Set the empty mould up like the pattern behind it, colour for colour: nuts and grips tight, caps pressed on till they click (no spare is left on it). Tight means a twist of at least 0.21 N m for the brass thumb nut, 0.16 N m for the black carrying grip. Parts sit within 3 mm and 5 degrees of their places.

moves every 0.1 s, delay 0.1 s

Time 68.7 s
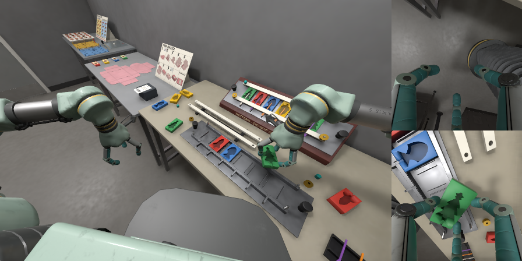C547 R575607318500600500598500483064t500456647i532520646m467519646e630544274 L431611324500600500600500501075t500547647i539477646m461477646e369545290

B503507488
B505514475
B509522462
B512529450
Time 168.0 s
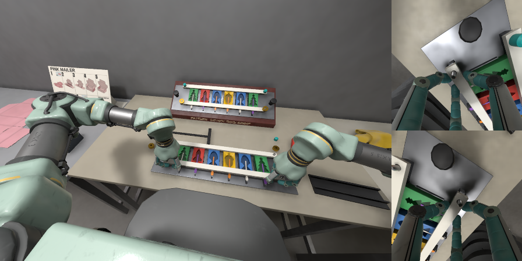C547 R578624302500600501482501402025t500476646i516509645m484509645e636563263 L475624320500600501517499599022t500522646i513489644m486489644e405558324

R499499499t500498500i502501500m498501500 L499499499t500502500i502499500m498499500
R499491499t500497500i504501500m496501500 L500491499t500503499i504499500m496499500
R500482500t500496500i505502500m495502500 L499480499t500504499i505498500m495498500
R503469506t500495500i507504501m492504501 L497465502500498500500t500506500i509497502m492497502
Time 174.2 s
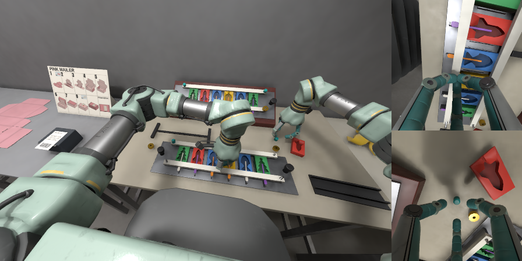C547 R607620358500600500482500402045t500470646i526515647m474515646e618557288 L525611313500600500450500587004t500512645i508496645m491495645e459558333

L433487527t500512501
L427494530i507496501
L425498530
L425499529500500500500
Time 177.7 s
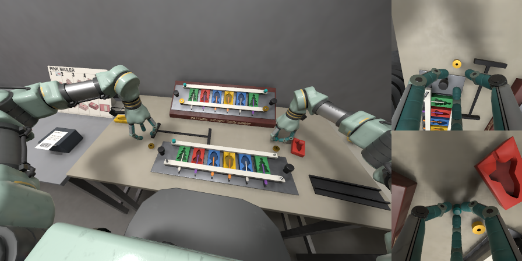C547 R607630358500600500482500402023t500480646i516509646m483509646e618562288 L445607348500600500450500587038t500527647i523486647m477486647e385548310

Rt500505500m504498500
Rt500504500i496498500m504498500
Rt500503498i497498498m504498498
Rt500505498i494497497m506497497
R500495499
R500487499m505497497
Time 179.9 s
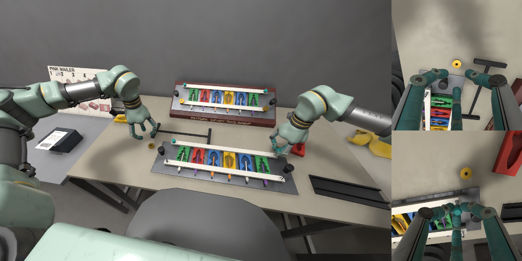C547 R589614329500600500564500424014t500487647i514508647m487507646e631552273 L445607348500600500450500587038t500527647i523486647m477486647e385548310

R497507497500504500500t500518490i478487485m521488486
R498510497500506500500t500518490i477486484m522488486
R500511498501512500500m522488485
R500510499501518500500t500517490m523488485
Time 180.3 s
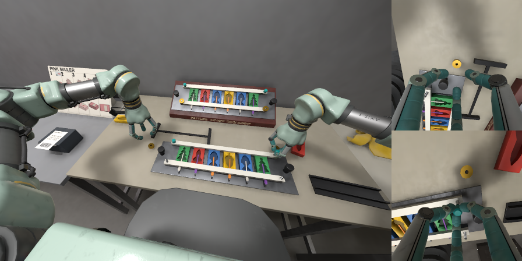C547 R588616329500600500561500421011t500488646i513507646m487507646e631553273 L445607348500600500450500587038t500527647i523486647m477486647e385548310

R501509499500523500500
R500508500500525500500
R500508499500519500500
R500510499t500517490i476487484m523486484
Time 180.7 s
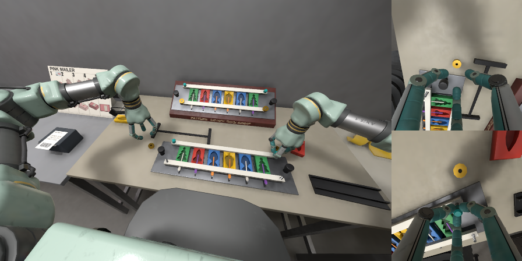C547 R588619329500600500540500408010t500489645i513506645m488508646e632556273 L445607348500600500450500587038t500527647i523486647m477486647e385548310

R501513499t500517490i475488483m524484483
R501515499i475490484
Rt500517490i476489484
hold
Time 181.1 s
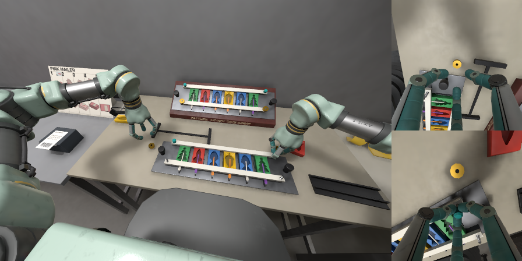C547 R589621330500600501534501406009t500491644i512504643m487509646e632557273 L445607349500600500450500587038t500527647i523486647m477486647e386548311

hold
hold
R500505497t500512494i483494492m520486487
R500500497t500509496i486497495m516488490
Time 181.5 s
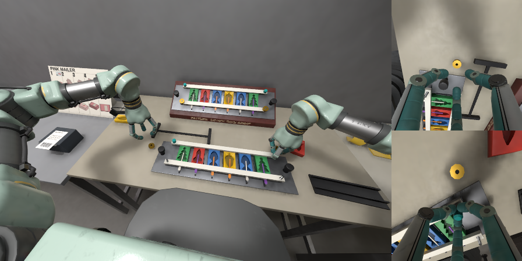C547 R589621330500600501534501406009t500491644i512502643m487510646e632558273 L445607349500600500450500587038t500527647i523486647m477486647e386548311

R500499498t500506498i489498497m512490493
R500498498t500505498i491499497m510491494
R500498498t500504498i492500497m508493495
R500497498i493500498m508494496
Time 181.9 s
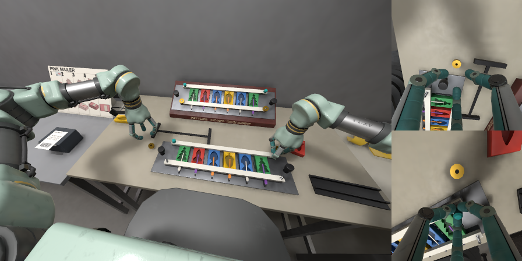C547 R589620329500600500534500406011t500490645i513504644m486510647e631557273 L445607348500600500450500587038t500527647i523486647m477486647e386548310

R500496498t500503498i494500498m508495496
Rt500503499i495499499m507496497
hold
Rt500503499i496499498m507497497
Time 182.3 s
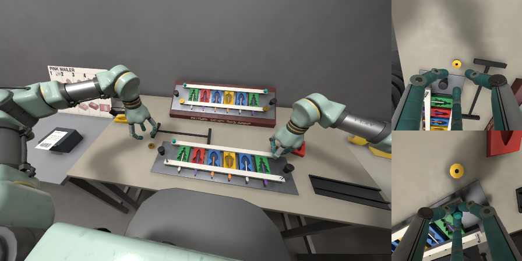C547 R589620329500600500534500406012t500489645i513504645m486509647e631557273 L445607348500600500450500587038t500527647i523486647m477486647e385548310

Rm506497497
R500498499t500502499
Ri496499498m506497498
Rm506498498
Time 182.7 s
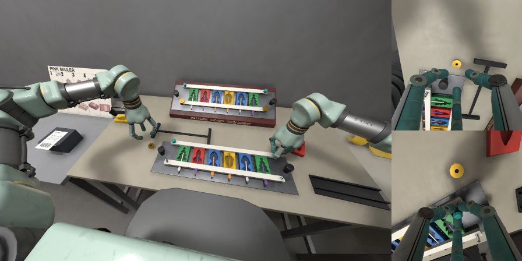C547 R589619329500600500534500406012t500489646i513504645m486510647e631557273 L445607348500600500450500587038t500527647i523486647m477486647e385548310

R500496499
R500491499
R500486499t500503499i495498498m506497497
R499484499
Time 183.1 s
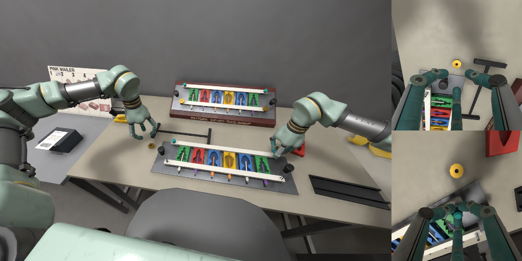C547 R589618329500600500534500406012t500489646i514504645m486511647e631556273 L445607348500600500450500587038t500527647i523486647m477486647e385548310

R499486499
hold
R500495499m505497498
hold
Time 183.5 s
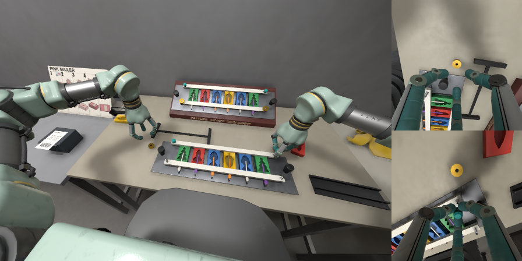C547 R588614329500600500534500406012t500489646i514503645m487511647e632554273 L445607348500600500450500587038t500527647i523486647m477486647e385548310

hold
hold
R501501501
R502503502
R501510502
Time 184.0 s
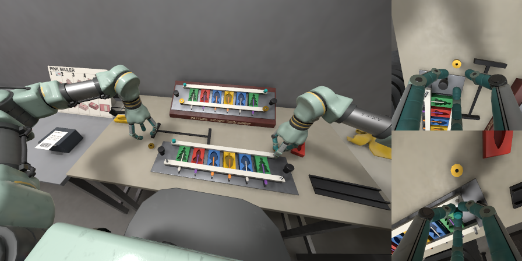C547 R588614329500600500534500406012t500489646i514503645m486511647e632554273 L445607348500600500450500587038t500527647i523486647m477486647e385548310

R501515501
R500516500
R500513499
R500509499
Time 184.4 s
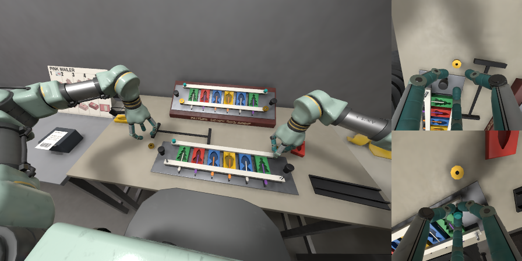C547 R589618330500600500534500406012t500489646i514503645m486511647e631556273 L445607348500600500450500587038t500527647i523486647m477486647e385548310

R500507499
R500505499
R500503499
R500503499
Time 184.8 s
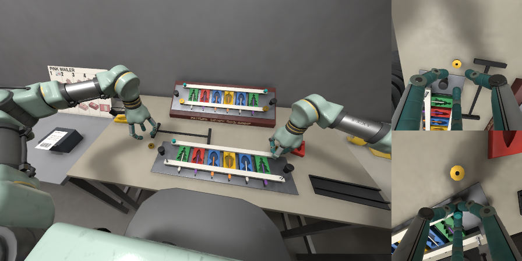C547 R589621330500600500534500406012t500489646i514503645m487511647e631557273 L445607348500600500450500587038t500527647i523486647m477486647e385548310

Rt500503498i495499498m504496498
hold
hold
hold
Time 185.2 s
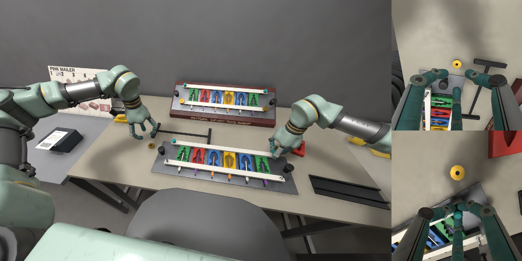C547 R589621330500600500534500406012t500489645i514503645m487511646e631558273 L445607348500600500450500587038t500527647i523486647m477486647e386548310

Rt500502499i496500498m503497499
Rt500501500i499500500m501499500
Rt500499500i501500500m499500500
Rt500498500i502501500m498501500
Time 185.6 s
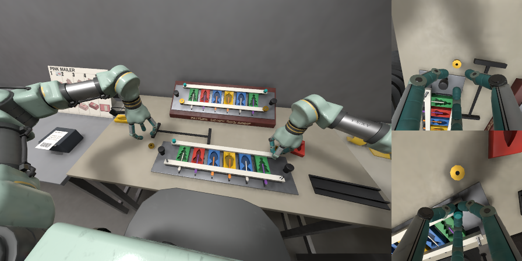C547 R589621330500600500534500406013t500488646i514503645m487511646e631558273 L445607348500600500450500587038t500527647i523486647m477486647e386548310

Rt500497500i503502500m497502501
Rt500497500m496502501
hold
Ri500501500m496502501
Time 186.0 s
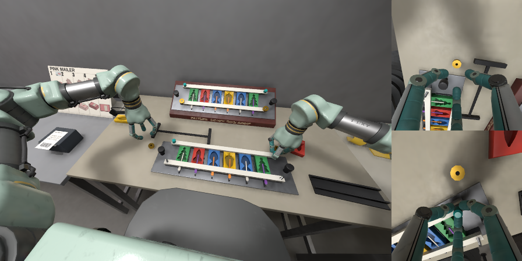C547 R589621330500600500534500406017t500485646i517504645m486512645e631558273 L445607348500600500450500587038t500527647i523486647m477486647e386548310

Ri499500500m495502502
R500497497
R500493495m494503503
R500492495
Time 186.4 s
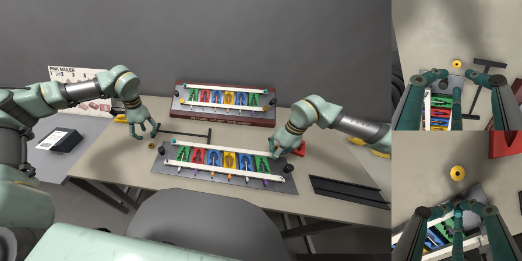C547 R589621330500600500534500406019t500484646i517505645m485512645e631558273 L445607348500600500450500587038t500527647i523486647m477486647e385548310

Rt500497500i500502500m500499500
Ri500503501m502497499
Rt500497501i500504501m502496499
hold
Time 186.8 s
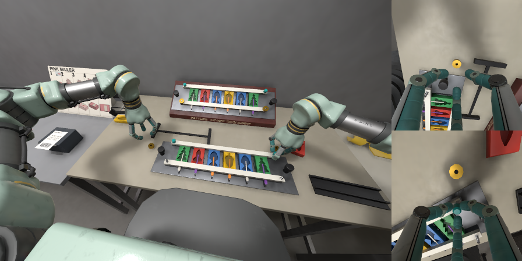C547 R589620329500600500534500406023t500482646i517506645m482513647e632557272 L445607348500600500450500587038t500527647i523486647m477486647e385548310

Ri501502501
Rt500499500
hold
Rt500505500i496498500m504497500
R500500499t500505500i495498500
Rt500505500i495498500m504498500
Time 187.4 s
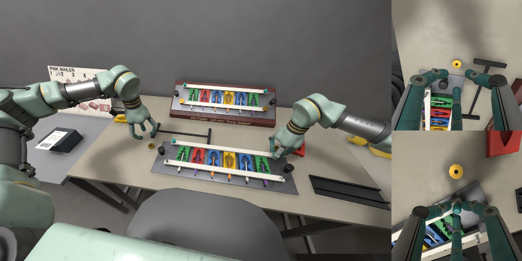C547 R589620329500600500534500406022t500481647i517509647m483510647e632557272 L445607348500600500450500587038t500527647i523486647m477486647e385548310

Ri495498500m505498500
Rt500500499i500500499m505498500
Rt500508496i490494494m510494495
Rt500516492i480488487m518489488
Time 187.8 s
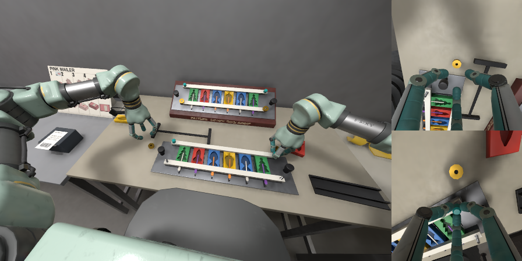C547 R589620329500600500534500406015t500484647i514508647m487508647e632557272 L445607348500600500450500587038t500527647i523486647m477486647e385548310

Rt500515493i481489489m516490489
Rm516490489
hold
Rm516491489
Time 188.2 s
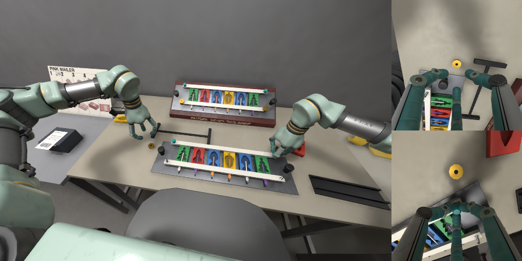C547 R589620329500600500534500406012t500486646i513507646m488507646e631557272 L445607348500600500450500587038t500527647i523486647m477486647e385548310

R500501499
R500503499
R500507499
R500511499t500516491i479488486m519489487
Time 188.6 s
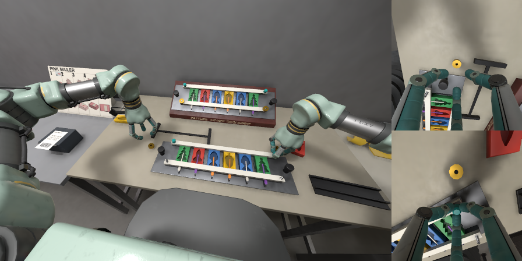C547 R589620329500600500534500406012t500486646i512507646m488507646e632557272 L445607348500600500450500587038t500527647i523486647m477486647e385548310

R500511498t500518490i477486484m522488485
Rt500520489i475485482m524486483
R500508498
hold
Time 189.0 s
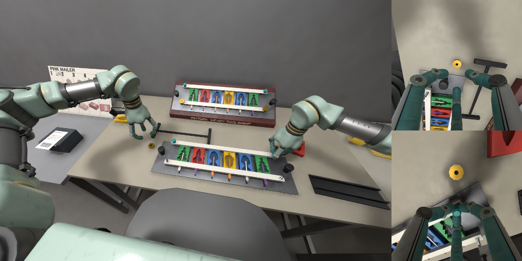C547 R589622330500600501534501406011t500487645i512506645m488507645e632558273 L445607349500600500450500587038t500527647i523486647m477486647e386548310

Ri475486483
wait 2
R500503498t500514492i480489488m519489488
R500500498t500511495i484491492m515492492
R500498498t500509496i487493494m512493494
R500497498t500507497i489494495m509494495
R500497498t500506498i491495496m508495496
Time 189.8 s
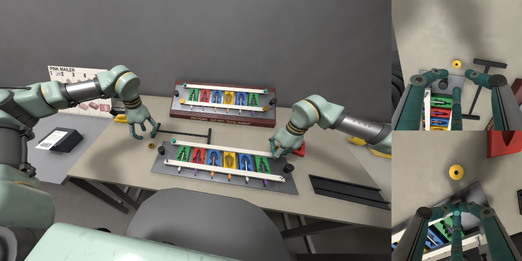C547 R589621329500600500534500406012t500486646i512507646m488507646e632558273 L445607348500600500450500587038t500527647i523486647m477486647e386548310

R499496498t500505498i492495496m507496496
R499496498i493496496m507497497
R499496499t500504498i495497497m504498498
R500496499
hold
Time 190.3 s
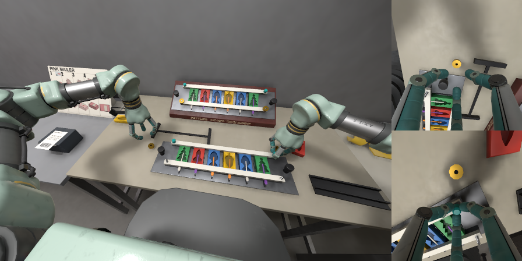C547 R589620329500600500534500406014t500485647i513507647m487507646e631557272 L445607348500600500450500587038t500527647i523486647m477486647e385548310

hold
R500496499t500504498i495497498m504498498 L501511499
Rt500501499i498499499m501499499 L501524499
R499495499t500499500i501500500m499500500 L502535499
R499494499t500498500i502501500m498501500 L501537499
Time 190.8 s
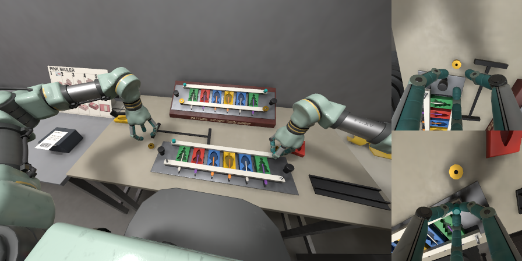C547 R589620329500600500534500406015t500484647i513507647m487508646e631557272 L445610348500600500450500587038t500527647i524486647m477486647e385550310

R499489498t500497500i503502500m497502500 L501527499
R500482499500499500500t500496500i504502500m496502500
R503470502500493500500t500493500i506504500m494504500
R506463505500484500500
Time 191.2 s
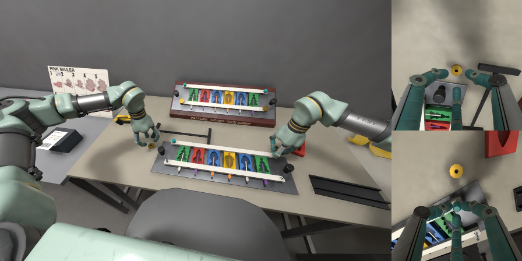C547 R589617329500600500534500406022t500481647i516509647m484509646e632555272 L445620348500600500450500587038t500527647i524486647m477486647e386555310

R510466511500468500500t500496500 L500499498
R514475517500454500500m498501500
R517486521500444499500
R518494523500440499500
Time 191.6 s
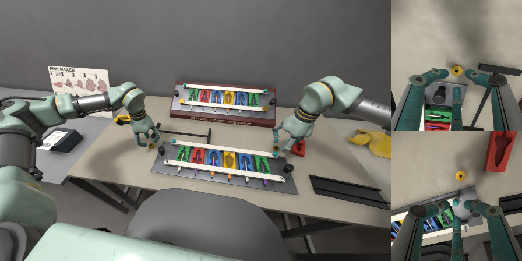C547 R592607332500600500559500420033t500475647i521512647m479512646e631548273 L445620348500600500450500587038t500527647i524486647m477486647e386555311

R519505523500438500500
R518516521500440500500
R514532516501454500500
R509543509501470500500
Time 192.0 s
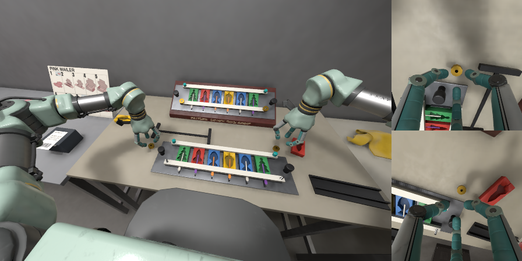C547 R598608340500600500597500474033t500475647i521512647m478512646e629545276 L445620348500600500450500587038t500527647i524486647m477486647e386555310

R505537504
hold
R500507500
hold
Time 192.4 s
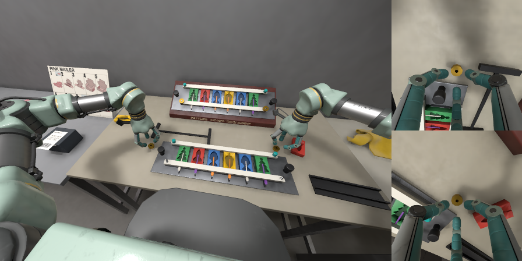C547 R600619342500600500600500500033t500475647i521512647m478512646e628550278 L445620348500600500450500587038t500527647i524486647m477486647e386555310

hold
hold
R500511499t500498500i502501500m498501500 L500511499
R500523499 L499522499
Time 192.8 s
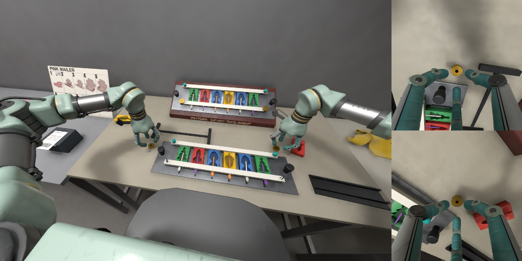C547 R600620343500600500600500500034t500475647i521512647m478512646e628550278 L445620348500600500450500587038t500527647i524486647m477486647e386555310

R500529498i502501500 L499528499
R500525499 L499524499
R500515499 L500515499
hold
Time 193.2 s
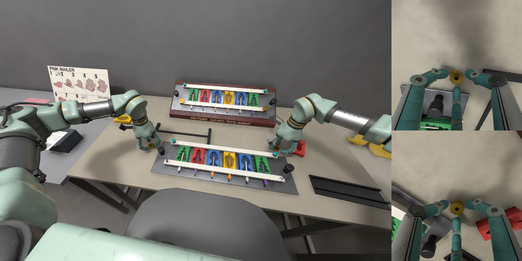C547 R600628342500600500600500500038t500473647i523513647m477513646e628555278 L445628348500600500450500587038t500527647i524486647m477486647e386559310

R500501498
hold
L500499499
hold
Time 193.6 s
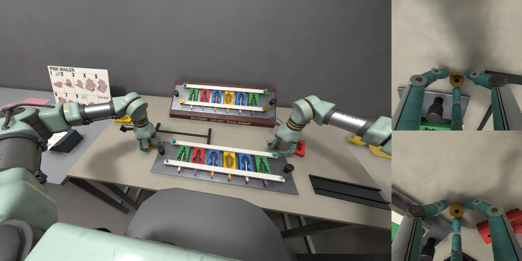C547 R600630342500600500600500500038t500473647i523513647m477513646e627556278 L445629348500600500450500587038t500527647i524486647m477486647e386560310

Rt500509500i495497500m507496500 Lt500491500i495503500m508504500
R500500499t500510500m509495500 L500500499t500490500m509505500
Rt500506500i495497500m504498500 Lt500495500i495503500m505503500
Rt500499500i495497500m505498500 Li495503500m500501500
Rt500504498i495497498m504498498 Lt500497499i497502499m504503498
